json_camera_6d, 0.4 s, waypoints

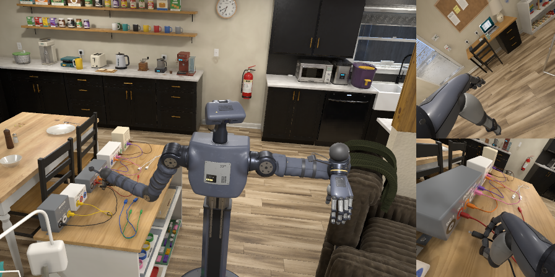R -657 318 2041, -36 82 45, 20 -40 89, 0, tips 18 37 106, 20 53 108, 7 45 63, -10 43 57, -22 42 51. L 460 270 1192, -4 91 42, 11 -41 90, 96, tips 15 12 123, 21 -106 124, 4 -106 125, -13 -107 122, -28 -104 102. Base. Camera 1198, 4 -91 -42
{"right": {"position": [-0.657, 0.318, 2.041], "rotation": [-0.913, -0.407, 0.016, 0.196, -0.405, 0.893], "gripper": 0.000, "thumb": [0.018, 0.037, 0.106], "index": [0.020, 0.053, 0.108], "middle": [0.007, 0.045, 0.063], "ring": [-0.010, 0.043, 0.057], "little": [-0.022, 0.042, 0.051]}, "left": {"position": [0.460, 0.270, 1.192], "rotation": [-0.993, -0.082, 0.089, 0.115, -0.411, 0.905], "gripper": 0.096, "thumb": [0.015, 0.012, 0.123], "index": [0.021, -0.106, 0.124], "middle": [0.004, -0.106, 0.125], "ring": [-0.013, -0.107, 0.122], "little": [-0.028, -0.104, 0.102]}, "base": [0.000, 0.000, 0.000]}

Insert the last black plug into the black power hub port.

{"right": {"position": [-0.660, 0.319, 2.041], "rotation": [-0.913, -0.408, 0.014, 0.195, -0.405, 0.893], "gripper": 0.000, "thumb": [0.018, 0.042, 0.104], "index": [0.020, 0.048, 0.105], "middle": [0.007, 0.045, 0.064], "ring": [-0.011, 0.042, 0.057], "little": [-0.022, 0.042, 0.051]}, "left": {"position": [0.461, 0.270, 1.192], "rotation": [-0.993, -0.081, 0.089, 0.115, -0.411, 0.905], "gripper": 0.096, "thumb": [0.015, 0.012, 0.123], "index": [0.021, -0.106, 0.124], "middle": [0.004, -0.106, 0.125], "ring": [-0.013, -0.107, 0.122], "little": [-0.028, -0.104, 0.102]}, "base": [0.000, 0.000, 0.000]}
